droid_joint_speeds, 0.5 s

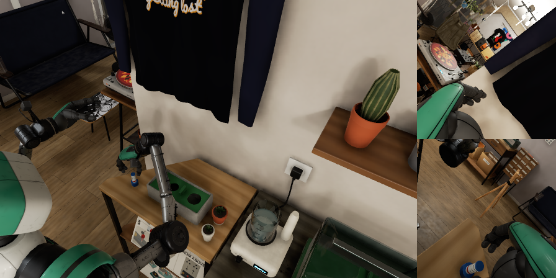R joints 70 16 -43 84 80 -93 -44, 516 18 91, -1 0 -100, -13 99 0, 46, tips 15 16 125, 23 78 125, 6 77 125, -10 40 66, -22 39 59. L joints 36 20 -2 140 24 -71 106, 533 142 341, 60 -80 1, -79 -60 9, 96, tips 15 12 123, 21 -106 124, 4 -106 125, -13 -107 122, -28 -104 102. Torso joints 187. Base. Camera -16 -542 989, 65 29 -70, 44 -90 4

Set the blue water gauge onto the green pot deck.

[-0.15, 0.01, -0.05, -0.07, -0.08, 0.15, -0.17, 0.72, 0.001, 0.034, -0.007, -0.001, -0.020, -0.003, 0.000, -0.020, -0.004, 0.000, 0.002, -0.001, 0.001, 0.001, -0.003, 0.00, 0.00, 0.00, 0.00, 0.00, 0.00, 0.00, 0.00, 0.000, 0.000, 0.000, 0.000, 0.000, 0.000, 0.000, 0.000, 0.000, 0.000, 0.000, 0.000, 0.000, 0.000, 0.000, 0.000, 0.000, 0.000, 0.000]
